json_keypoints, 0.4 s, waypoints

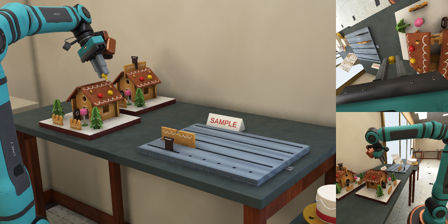R 471 196 200, 14 -51 -85, -20 83 -52, 20. Camera -232 -1210 474, 55 79 -27, 81 -58 -4
{"arm": {"points": [454.0, 257.1, 302.6, 474.5, 179.7, 211.0, 466.6, 213.2, 189.8]}}

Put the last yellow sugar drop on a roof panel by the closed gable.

{"arm": {"points": [447.9, 445.9, 277.8, 470.9, 357.0, 198.1, 463.7, 386.5, 172.9]}}
